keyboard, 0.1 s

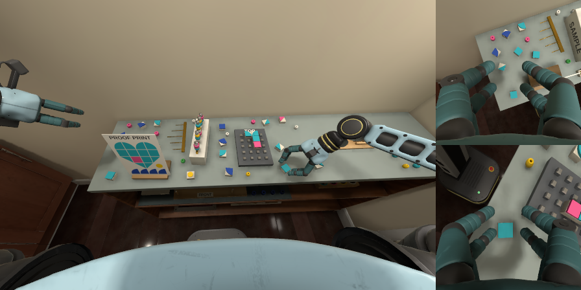R 264 507 248, -52 85 -9, -48 -21 85, 36, tips 19 -26 131, 19 26 131, -19 26 131, -19 -26 131. L -422 307 304, 16 85 51, 95 0 -30, 36, tips 19 26 131, 19 -26 131, -19 -26 131, -19 26 131. Base. Head -3 56. Camera 572, 0 83 56, 100 0 0

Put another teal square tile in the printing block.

R> f8 x1
